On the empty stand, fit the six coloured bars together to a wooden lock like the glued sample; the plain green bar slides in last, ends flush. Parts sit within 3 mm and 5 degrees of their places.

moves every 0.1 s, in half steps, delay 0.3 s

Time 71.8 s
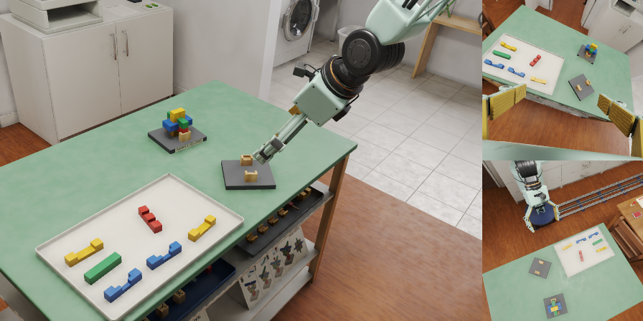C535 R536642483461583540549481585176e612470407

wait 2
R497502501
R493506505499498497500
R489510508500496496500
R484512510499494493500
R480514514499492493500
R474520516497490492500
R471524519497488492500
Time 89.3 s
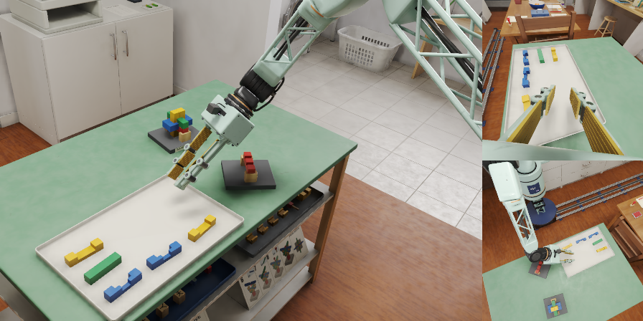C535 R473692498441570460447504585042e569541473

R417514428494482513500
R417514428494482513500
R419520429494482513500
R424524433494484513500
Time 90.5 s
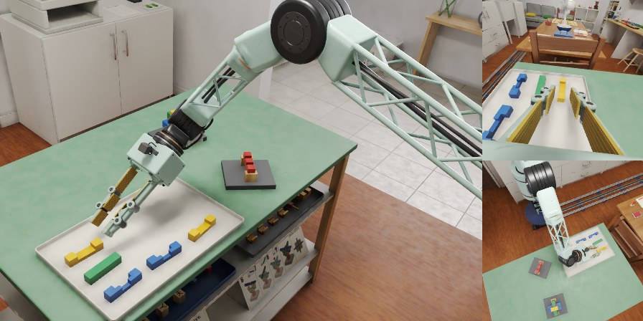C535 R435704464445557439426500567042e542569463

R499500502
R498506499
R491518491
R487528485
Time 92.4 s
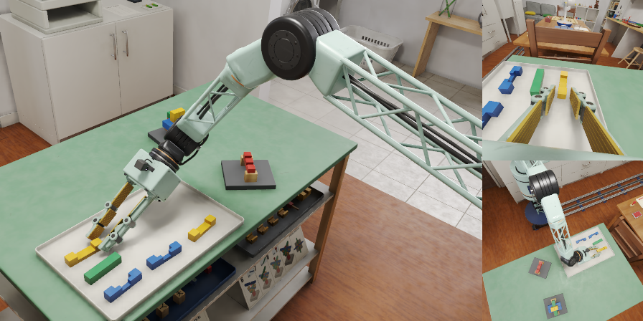C535 R432714461445557439426500567042e538577463

hold
hold
R504478502
R507452504501500498500
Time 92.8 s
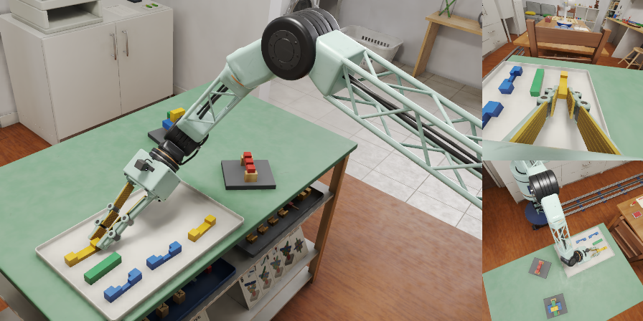C535 R432714461445557439426500567023e538577463

R522430518504502491500
R539424535508504484500
R556428550512508475500
R567438559516510468500
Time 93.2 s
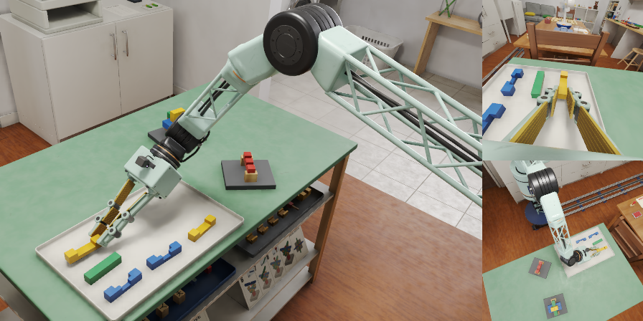C535 R433708462444558440427500568023e541568462

R571450564519510462500
R576456568520510459500
R577462569521512457500
R577466569521512457500
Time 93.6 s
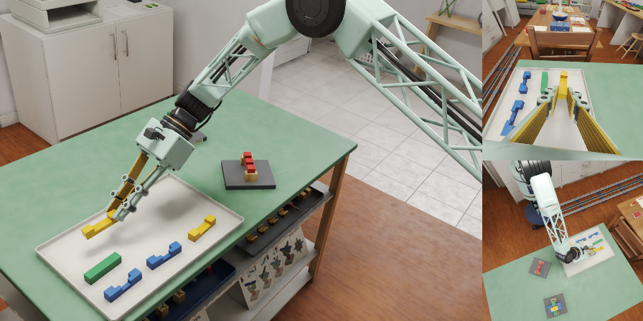C535 R446694473451571450433506574023e550547459

R577470569522512460500
R579472570522512460500
R581474571522512460500
R580476573521512457500
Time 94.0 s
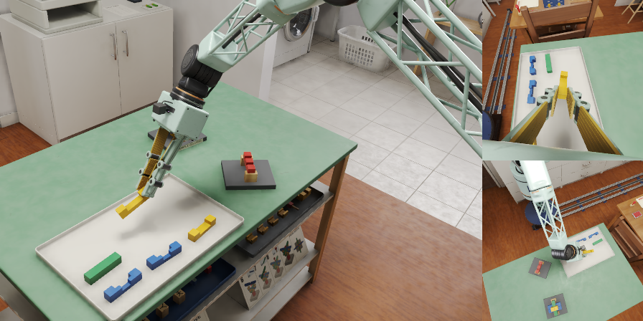C535 R462686487469588464443512581023e556535456

R580480573521512457500
R580482573522514460500
R582484574522514460500
R585484573522512460500
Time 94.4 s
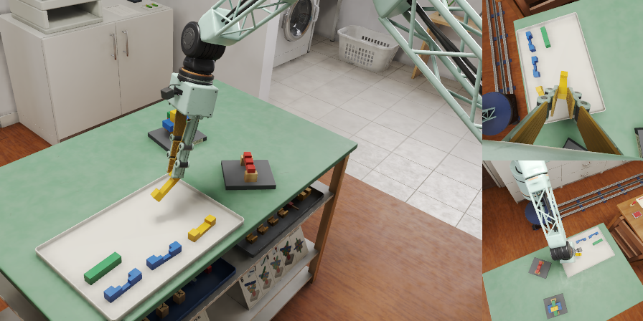C535 R479680502490597478454515588023e559531454

R582488574523512458500
R585488573523512458500
R582490574523512458500
R584490575522512460500
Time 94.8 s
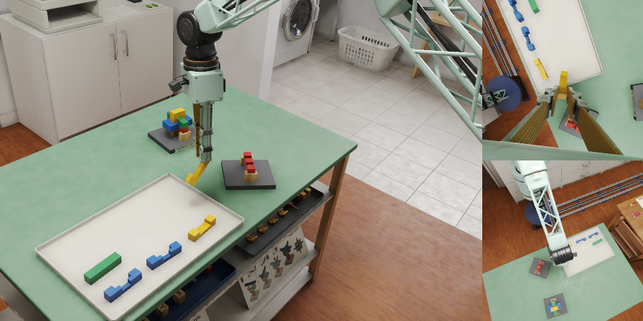C535 R497677517514599491467513593023e558532456

R584494575522514460500
R582498574521512461500
R576504567517508466500
R567508559512506475500
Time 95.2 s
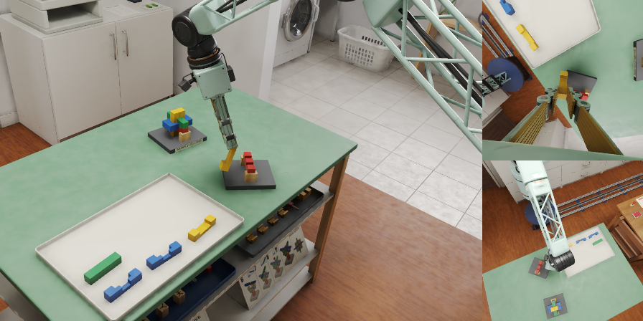C535 R514674532538592502479507598023e556540460

R549516542509502487500
R530522526505500494500
R514522513
R502516505
